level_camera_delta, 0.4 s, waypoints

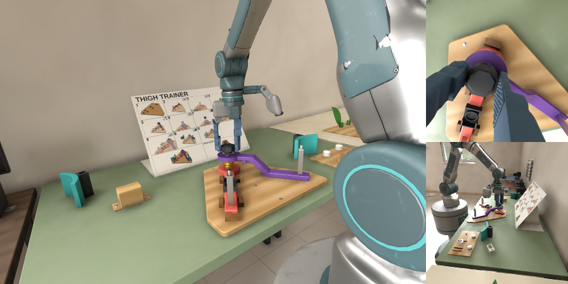R 52 226 663, 0 100 1, 100 0 -2, 41. Base. Camera 321, -2 29 96, 100 7 0

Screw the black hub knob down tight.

R499500497500515500490 B500500500
